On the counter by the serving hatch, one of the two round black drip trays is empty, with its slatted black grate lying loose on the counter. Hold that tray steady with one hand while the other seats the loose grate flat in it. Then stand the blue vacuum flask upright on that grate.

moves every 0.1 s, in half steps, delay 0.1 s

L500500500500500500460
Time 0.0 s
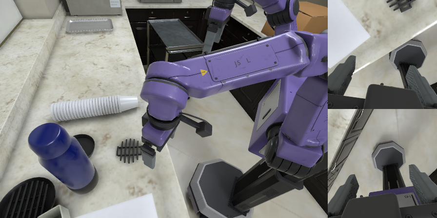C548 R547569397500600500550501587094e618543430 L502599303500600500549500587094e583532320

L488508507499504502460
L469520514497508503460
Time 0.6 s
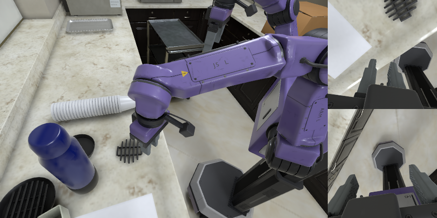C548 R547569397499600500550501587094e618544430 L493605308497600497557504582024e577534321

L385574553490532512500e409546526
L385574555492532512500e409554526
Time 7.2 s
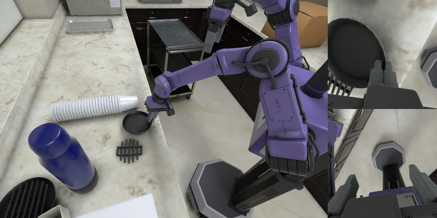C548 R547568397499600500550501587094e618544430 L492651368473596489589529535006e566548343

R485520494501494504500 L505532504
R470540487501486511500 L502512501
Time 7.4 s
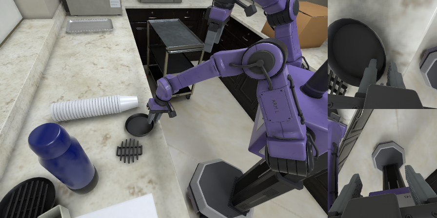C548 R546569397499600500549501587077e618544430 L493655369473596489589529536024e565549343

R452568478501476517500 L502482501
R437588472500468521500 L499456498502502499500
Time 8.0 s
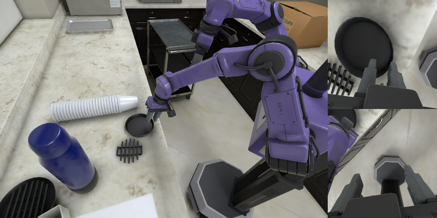C548 R532589390484599499527506596077e611551436 L492648366473596496590527534024e564545336

R418612458500460529500 L455486408540522490540
R418612460500460529500 L454490406540522490540
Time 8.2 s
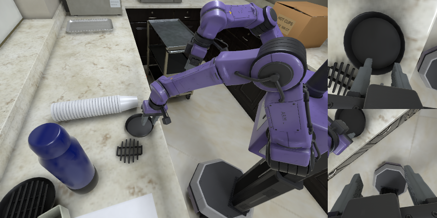C548 R525598387476597497515507599077e607556437 L488645359476597507593521531053e560542324

R420610459501460527500 L454490406540522492519
R422610461501460527500 L456490405540522492500
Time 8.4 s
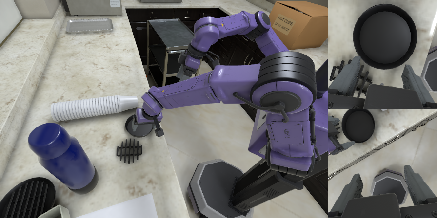C548 R519607384469595494503508600077e603561438 L484645351480596520595515527084e555542308

R422610459500460529500 L456490405541522493500
R422612459500460529500 L456494405541522493500
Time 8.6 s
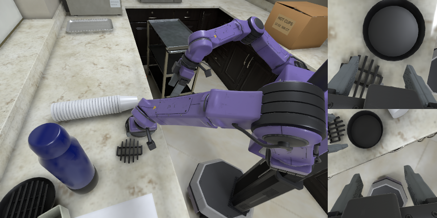C548 R512616381464593490492507599077e599566438 L481644343483593532597510522083e551546293

R420612459500460529500 L457502409540522492500
R422612461501462527500 L461514416536520491500
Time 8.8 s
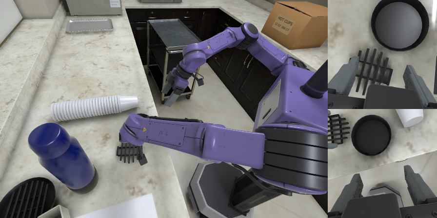C548 R506625377458589486480506598077e596573438 L477643336488589544598505517083e549553278

R429610465501466525500 L474530439524514494500
R442608471502470523500 L485542465516508496500
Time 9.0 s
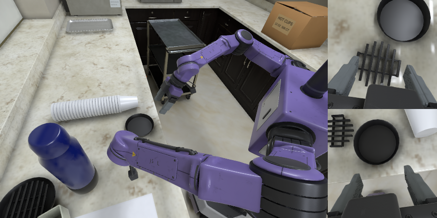C548 R499634374453586481469504595077e592580436 L474644329493584553599501511083e547562268

R462594481501480517500 L496534486
R479574492 L499518498502500501500
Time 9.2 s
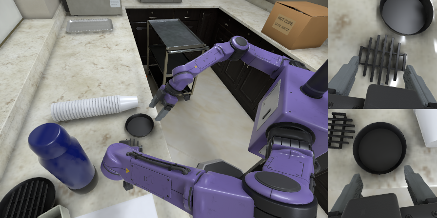C548 R495643371450584477461501592077e589587434 L472648326495582557600500509083e546568264

R492546498
R498522501499498502500
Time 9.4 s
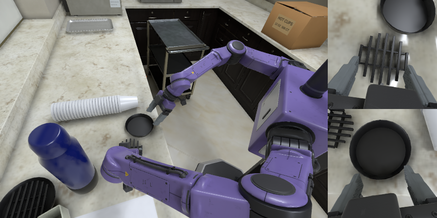C548 R493649370448582476458500591077e588591433 L472649326495582557600500509083e545569263

hold
hold
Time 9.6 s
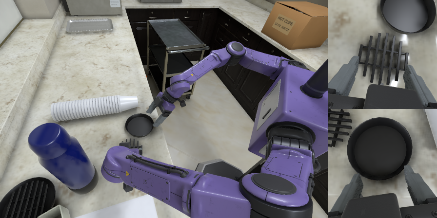C548 R493651370448582476458500591077e588593433 L472649326495582557600500509083e545569263

hold
R500506500 L503510503
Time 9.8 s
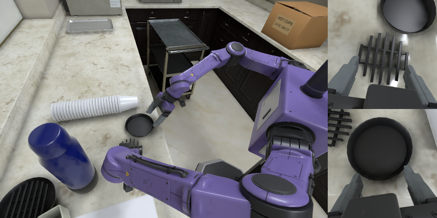C548 R493651370448582476458500591077e588593433 L472650325495582557600500509083e545569263

R500514500 L503520503
R498520499 L506530502
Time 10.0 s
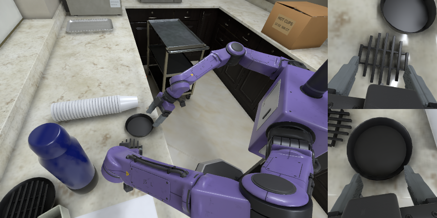C548 R493651370448582476458500591077e588593433 L473650326495582557600500509083e545569263

R498520499 L502528501
R498514499 L502520501
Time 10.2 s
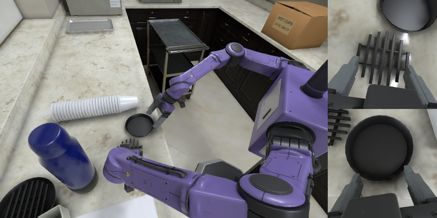C548 R493653370448582476458500591077e588594433 L473653326495582557600500509083e545570263

L500510500
hold
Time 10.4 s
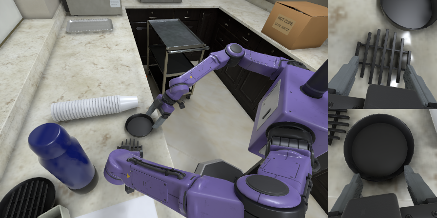C548 R492654370448582476458500591077e588595433 L473654326495582557600500509083e544571263

L502500501500498500460
L500500500500500500460
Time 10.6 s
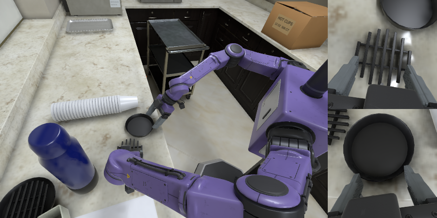C548 R492654370448582476458500591077e588595433 L473655326495582557600500509079e544571263

L500500500500500500490
L500500500500500500490
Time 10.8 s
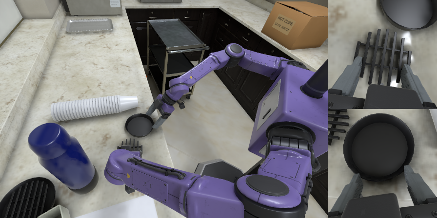C548 R492655370448582476458500591077e588595433 L473655326494582557600500510072e544571263

L500496500500500500490
L502482501
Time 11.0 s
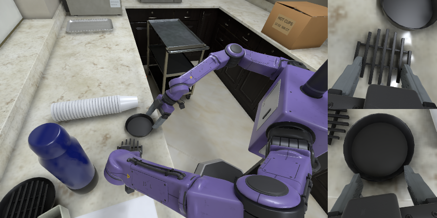C548 R492655370448582476458500591077e588595433 L473655326494582557600500510072e544571263

L500466500
L502454501
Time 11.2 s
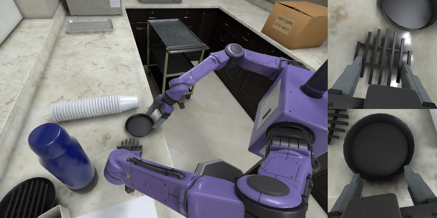C548 R492655370448582476458500591077e588595433 L473653326494582557600500509072e544571263

L502456501
L501468502
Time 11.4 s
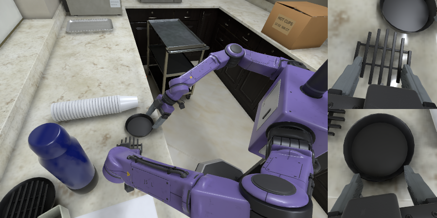C548 R492655370448582476458500591077e588595433 L473650326494582557600500509072e545569263

hold
hold
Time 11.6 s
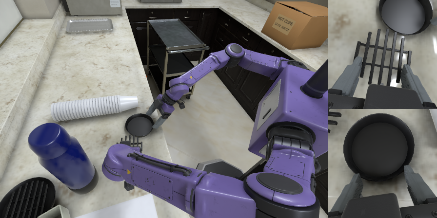C548 R492654370448582476458500591077e588595433 L473647326494582557600500509072e546568263

hold
hold
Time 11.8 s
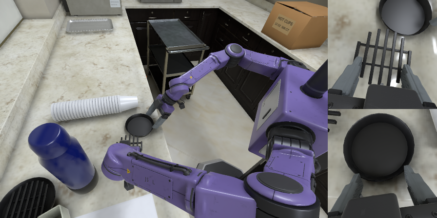C548 R492655370448582476458500591077e588595433 L473647326495582557600500509072e546568263

hold
R502502501
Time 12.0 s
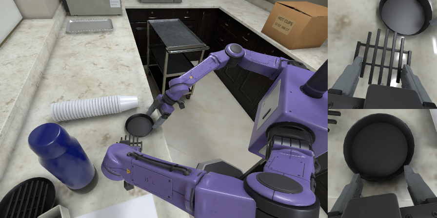C548 R492655370448582476458500591077e588595433 L473647326495582557600500509072e546568263

R502504501
R500506500
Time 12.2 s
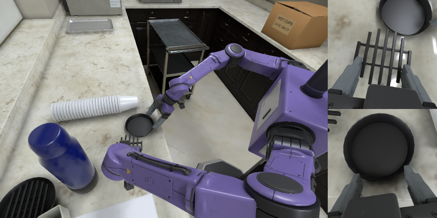C548 R492655370448582476458500591077e588595433 L473647326494582557600500509072e546568263

hold
hold
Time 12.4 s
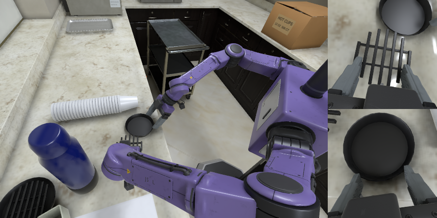C548 R492655370448582476458500591077e588595433 L473647326494582557600500509072e546568263

R500504500
L498500499
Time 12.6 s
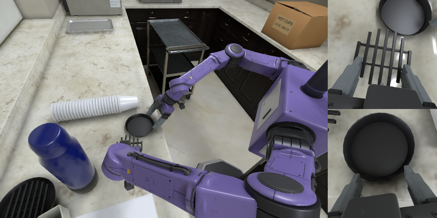C548 R492655370448582475458500591077e588595433 L473647326494582557600500509072e546568263

hold
L499500502
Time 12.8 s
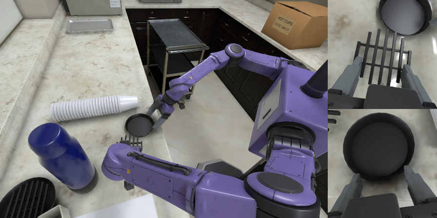C548 R493655370448582475458500591077e588595433 L473647326494582557600500509072e546568263

R500506500 L502500515501506498500
L503498532501514498500
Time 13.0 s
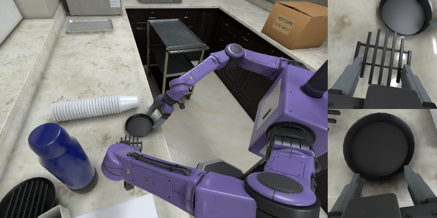C548 R493655370448582475458500591077e588595433 L473647326495582557600500509072e546568263

R500508500 L506498554500526500500
L507498571500534500500
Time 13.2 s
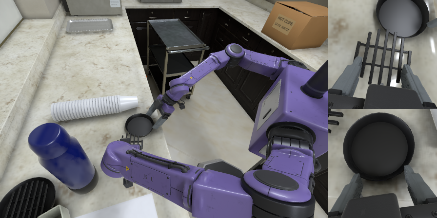C548 R493655370448582475458500591077e588595433 L473646329498582557600499505072e545568264

L508498581500538500500
L507496587500542500500
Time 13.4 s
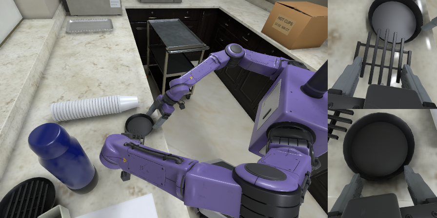C548 R493655370448582475458500591077e588595433 L474646335503582557600500495072e542569268

L508498590502542501500
L508496590502542501500
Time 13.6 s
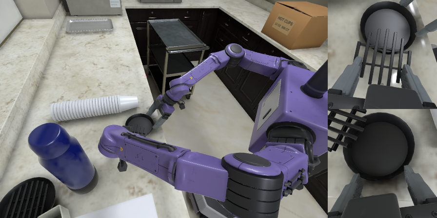C548 R493655370448582475458500591077e588595433 L475646342510582556599499483072e539569273

L507498585502540501500
L507498579500538500500
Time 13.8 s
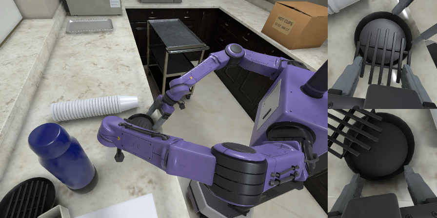C548 R493655370448582475458500591077e588595433 L476646349517582555596500471072e535571279

L505508562500530500500
R498508499 L503516542500520500500
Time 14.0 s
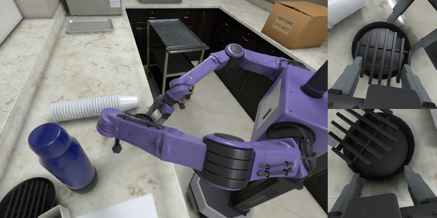C548 R493655370448582475458500591077e588595433 L476645355523582552592500461072e532572285

L500516521
R498508499 L500508508
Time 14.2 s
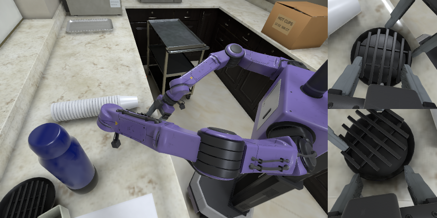C548 R493655370448581475458500591078e588595433 L477647359526582551590500456072e530574289

hold
hold
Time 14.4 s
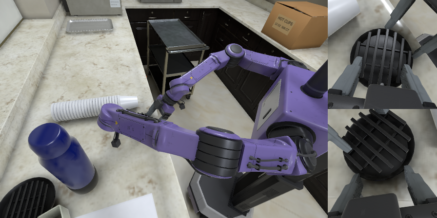C548 R493655370448582475458500591077e588595433 L477647359526582551589500455072e530574291

hold
L498502499
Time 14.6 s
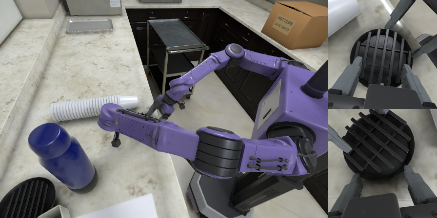C548 R493655370448581475458500591077e588595433 L477647360526582551589500455072e530574291

hold
L496502499
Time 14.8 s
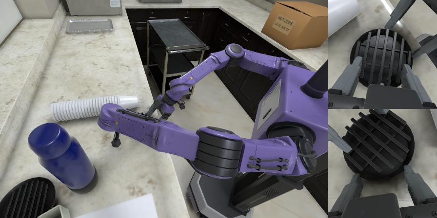C548 R493655370448581475458500591077e588595433 L477647359526582551589500455072e530574291

hold
L496502499
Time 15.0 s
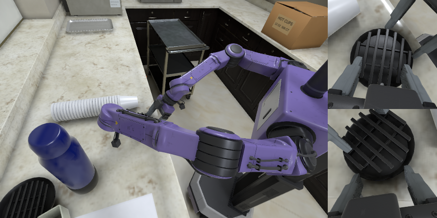C548 R493655370448581475458500591077e588595433 L477647359526582551589500455072e530574291

hold
hold
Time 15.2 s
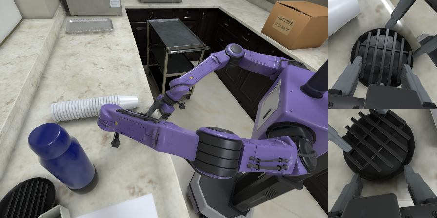C548 R493655370448581475458500591077e588595433 L477647359526582551589500455072e530574291

L498504501
L498508501
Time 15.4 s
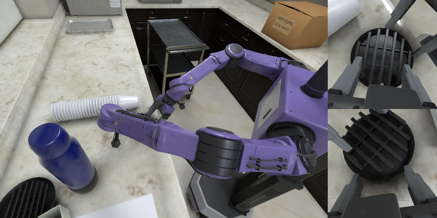C548 R493655370448581475458500591077e588595433 L476648359526582551589500455072e530574291

L498514501501502498500
L500516500
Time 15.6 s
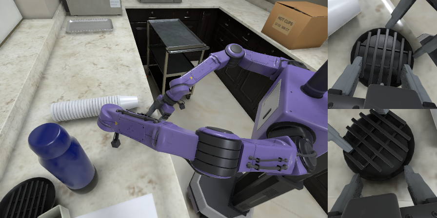C548 R493655370448581475458500591077e588595433 L476648359526582551589500455072e530575291

L500516500
L499516502502500501500
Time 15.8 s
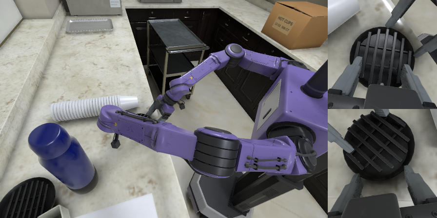C548 R493655370448581475458500591077e588595433 L476649359527582551589499454072e529576291

L499516502
L500516500
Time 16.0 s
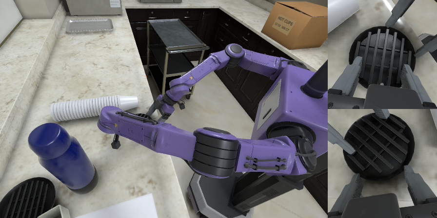C548 R493655370448581475458500591077e588595433 L477651360527582551589500454072e529576291

L498516499
L498516499
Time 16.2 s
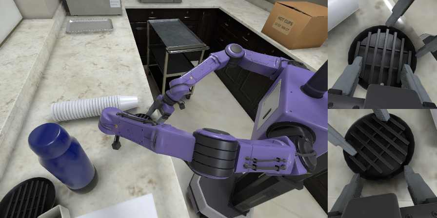C548 R493655370448581475458500591077e588595433 L477652360527582551589500454072e529576291

L498516499
L498516499
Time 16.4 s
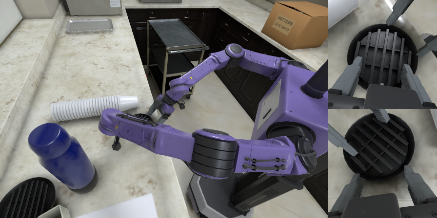C548 R493655370448581475458500591077e588595433 L477653360527582551589500454072e529577291

hold
L498500499
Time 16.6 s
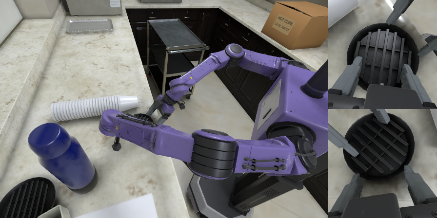C548 R493655370448581475458500591078e588595433 L477654360526581552589500454072e529577291

hold
hold
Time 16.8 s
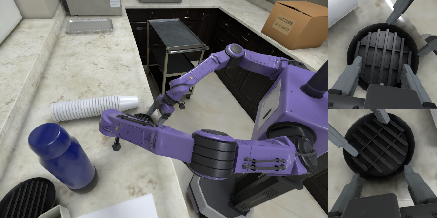C548 R493655370448581475458500591078e588595433 L477654360526581552589500454072e528578291

hold
hold
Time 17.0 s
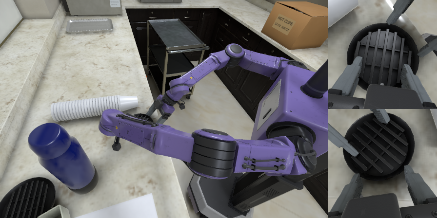C548 R493655370448581475458500591077e588595433 L477654360526582551589500454072e529577291

hold
L500502500500500500510
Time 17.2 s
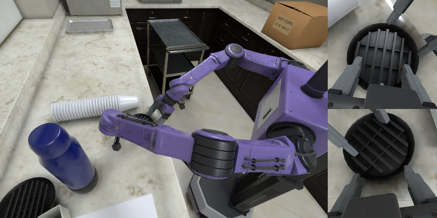C548 R493655370448582475458500591077e588595433 L477654360526582551589500454072e529577291

R498510499 L500502500500500500505
hold
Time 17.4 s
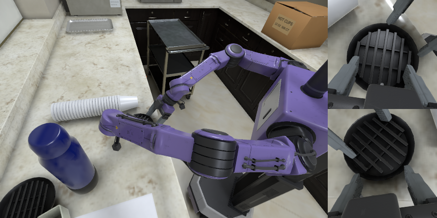C548 R493655370448582475458500591077e588595433 L477654360526582551589500454080e529577291

hold
L496496499
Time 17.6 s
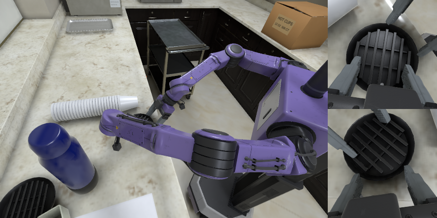C548 R493655370447581475458500591077e588595433 L477654360526582551589500454077e529577291

L496478493
L502462486500496500500
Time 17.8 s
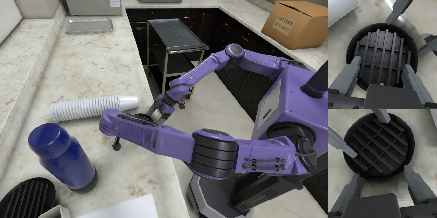C548 R493655370447581475458500591077e588595433 L477653359526582551589500454077e529577291

R498508499502500499500 L523462477498488499500
L547474474499478498500
